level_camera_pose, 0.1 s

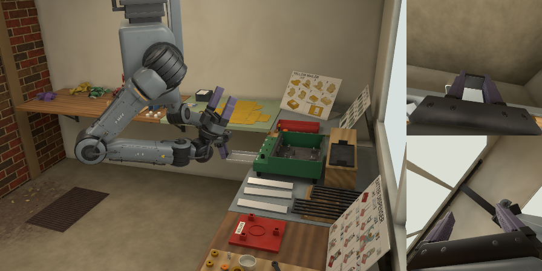R 58 349 1198, 44 -89 10, -36 -7 93, 94. L 80 908 1919, 25 97 -8, 32 0 95, 39. Base. Camera 932, -2 38 93, 100 5 0
R515587550544411510464493593094 L520727730525597492532500595039 B500500500

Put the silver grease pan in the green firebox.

L525727729524597491535500594026
